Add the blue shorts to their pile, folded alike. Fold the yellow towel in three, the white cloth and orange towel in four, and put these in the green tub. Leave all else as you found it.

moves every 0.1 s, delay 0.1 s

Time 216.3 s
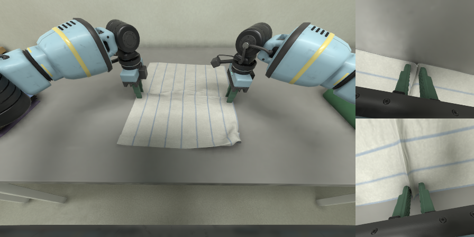C552 R549593347500600500507500600017e599541288 L461593353500600500507500600018e411539294 E500552

R500502500500500500491 L500502500500500500491
R500502500500500500495 L500502500499500500495
hold
hold
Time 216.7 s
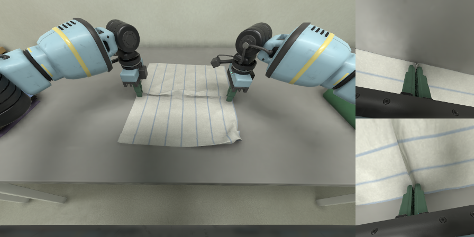C552 R549593347500600500507500600003e599541288 L461593353500600500507500600003e411539294 E500552

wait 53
R500492501 L499492500501500500500
R500481501501499500500 L499481500502500500500e498488500
R499469501502499500500 L499469501502500500500e498480498
R500462502503499500500 L499462500503499500500
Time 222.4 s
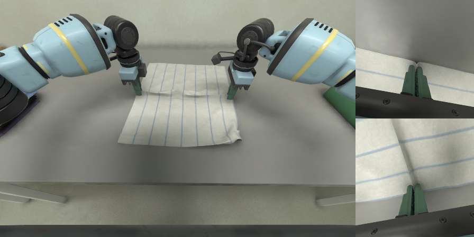C552 R549588347500600501506499600003e599538288 L461588353500600502507498600003e410535293 E500552

R500460504503499500500 L499459500503499500500
R500461504503499499500 L499460501503499500500
R499460505503499499500 L499460502503499500500
R499461505503499500500 L499461502503499499500
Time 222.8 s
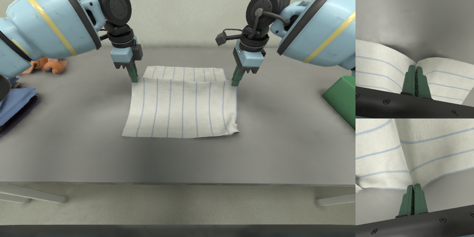C552 R549571349500600506505494600003e598530288 L460571354500600506505494600003e410527292 E500552

R499462506505499500500 L499461502505499499500
R499463508507499500500 L498463503506499500500e499480495
R499463510508499499500 L498463506508499500500e500479495
R499463512509499499500 L498463509509499500500e502482496
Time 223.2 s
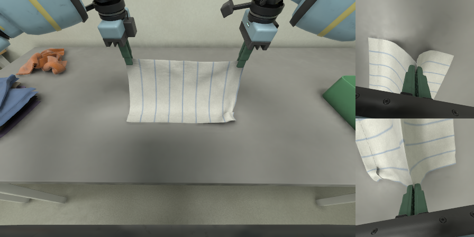C552 R549555352500599514504486599003e595522288 L459554355500599514504486599003e410519291 E500552

R498463515509499500500 L498463512509499500500e505482496
R498464518509499500500 L498464515509499500500e508483497
R498465521510500500500 L498465518509499500500e510482496
R498465522510500500500 L498466519509500500500e512484497
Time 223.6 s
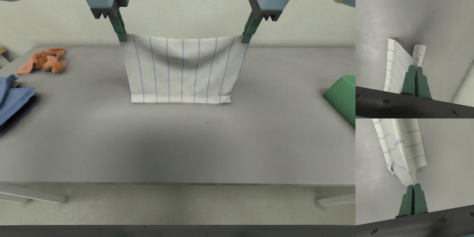C552 R548537360500596528502472596003e590514287 L459537362500596528502472596003e413511289 E500552

R498466523509499500500 L497466520510500500500
R497467524509499499500 L498467521509499500500
R498474520508499499500 L498474518507499500500
R499483514506499500500 L499483512505499500500
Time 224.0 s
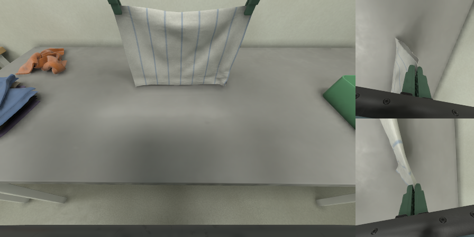C552 R547523369501592540501460592003e582508288 L458523370500592540501460592003e420505289 E500552

R500491508 L499491507
L500497502502500500500
R499500500 L500500500
hold
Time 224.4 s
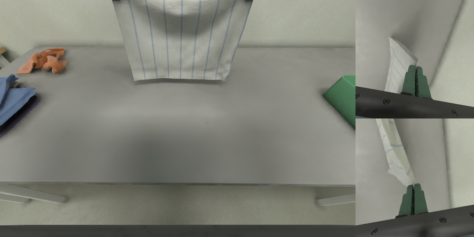C552 R547521371500591542500458591003e580506288 L457521372500591543501457591003e421505288 E500552

hold
hold
hold
hold
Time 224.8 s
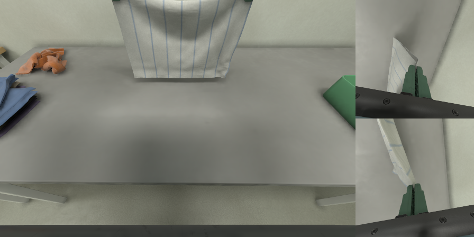C552 R547521371500591542500458591003e580507288 L457521372500590543501457590003e421505288 E500552

hold
hold
hold
hold
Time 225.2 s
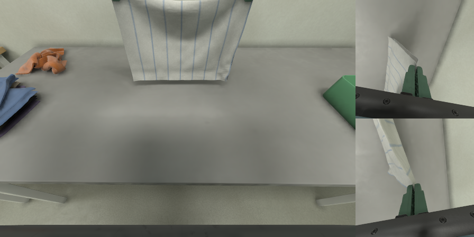C552 R547521371500591542500458591003e580507288 L457521372500590543501457590003e421505288 E500552

hold
hold
hold
hold
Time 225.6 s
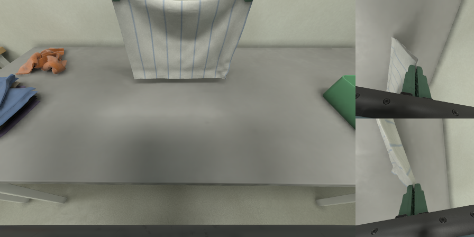C552 R547521371500591542501458591003e580507288 L457521372500591543501457591003e421505288 E500552

hold
hold
hold
hold
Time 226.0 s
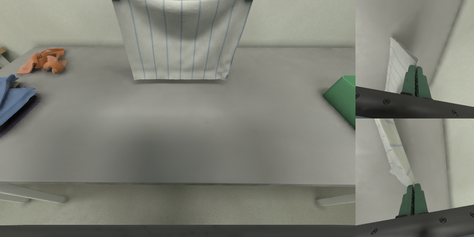C552 R547521371500591542501458591003e580507288 L457521372500591543501457591003e421505288 E500552

hold
hold
hold
hold
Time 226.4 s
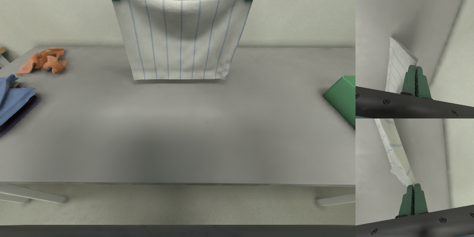C552 R547521371500591542501458591003e580507288 L457521372500591543501457590003e421505288 E500552

hold
hold
hold
hold
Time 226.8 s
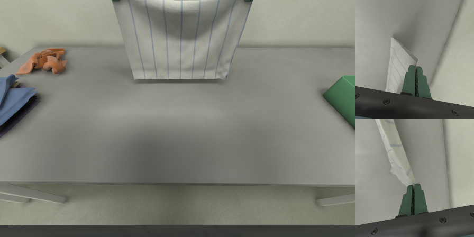C552 R547521371500591542500458591003e580507288 L457521372500591543501457590003e421505288 E500552

hold
hold
hold
hold
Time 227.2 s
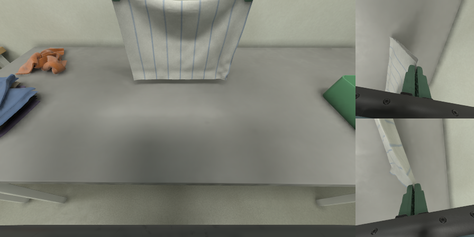C552 R547521371500591542500458591003e580507288 L457521372500591543501457591003e421505288 E500552

hold
R500500494499500500500 L500500494498500500500
R500500486497500500500 L500500486497500500500
R501499478495500500500 L500499478496500500500
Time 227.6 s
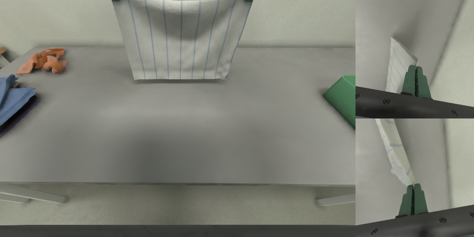C552 R547521369500591541501459591003e582507287 L458521370500591541501459591003e419505288 E500552

R500499473494500500500 L499499473494500500500
R500500470494500500500 L500500471493500500500e485495493
R500500470493500500500 L500500471494500500500e485496494
R501500471493500500500 L499500471494500500500
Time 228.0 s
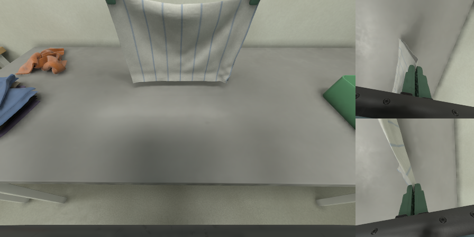C552 R547521358500594534501466594003e588507285 L457521359500594533501467594003e413503286 E500552

R500500471493500500500 L499500471493500500500
R500500471493500500500 L500500471493500500500
R500499471494500500500e511492492 L500500471493500500500
R500499471494500500500e512489489 L500500471493500500500
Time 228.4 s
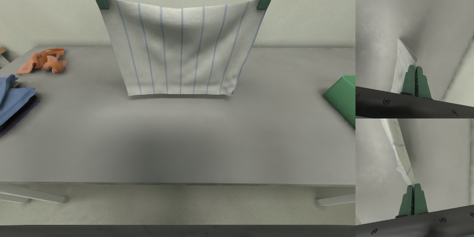C552 R547521344500597524501476597003e593506283 L457521345500597523501477597003e407504284 E500552

R499500471493500500500e510492491 L500500470493500500500
R500501471491500500500 L500500470492500500500
R500500471491500500500e506496494 L500500472491501500500e492494494
R500500471490500500500e507493492 L500501472490500500500e493491492
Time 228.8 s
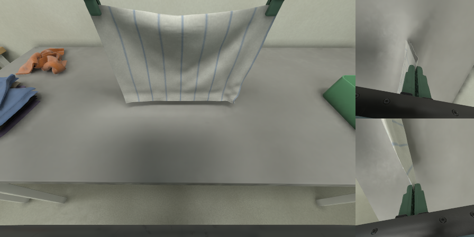C552 R547521331500599512501488599003e597503279 L457521332500599512501488599003e403503282 E500552

R500500471490500500500e506494493 L500500470490500500500e493493493
R500501471490500500500e506497495 L499501471490500500500e494498495
R500502471490500500500e507496494 L499502472490500500500e493498494
R500502471490500500500e507494492 L500501471490500500500e493494493
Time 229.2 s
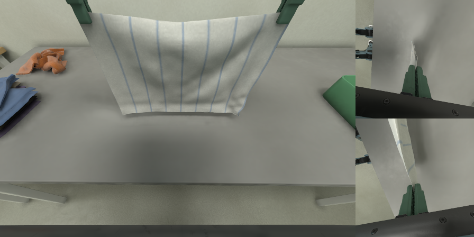C552 R546521320500600500501500600003e600501276 L457522321500600500501500600003e400501279 E500552

R500501471490500500500e507493491 L501501470490500500500e493493492
R500502471490500500500e507493491 L500502471490500500500e493495492
R499502472490500500500e506494492 L500501473491500500500e493496493
R500501478492500500500e505496494 L500501478492500500500e495497495
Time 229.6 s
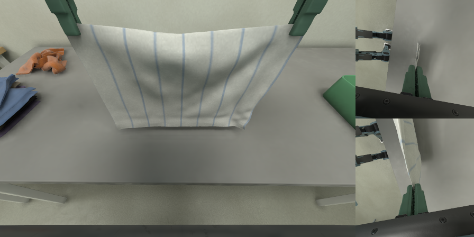C552 R546522308500599486501514599003e603498273 L457522309500599486501514599003e397499276 E500552

R500500485495500500500e504498496 L500501484494500500500e497498497
R500500492 L500501492
R500500498499500500500
R500500500
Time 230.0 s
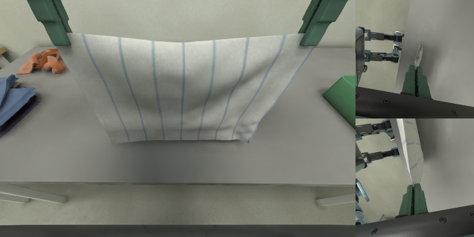C552 R546522302500598480501520598003e604498272 L457523303500598479500521598003e396498275 E500552

hold
hold
hold
hold
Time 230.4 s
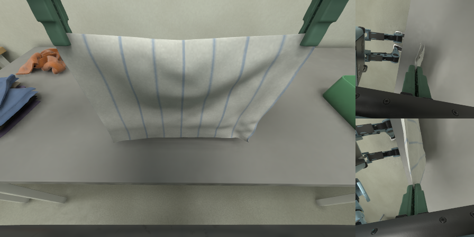C552 R546522302500598479501521598003e604498272 L457523303500598479501521598003e396498275 E500552

hold
hold
hold
hold
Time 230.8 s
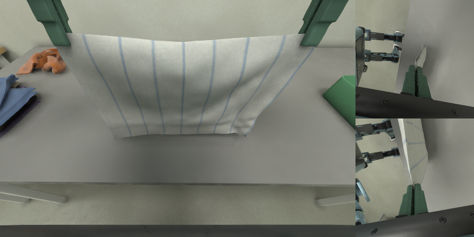C552 R546522302500598479501521598003e604498272 L457523303500598479501521598003e396498275 E500552

hold
hold
hold
R500506504 L500505504
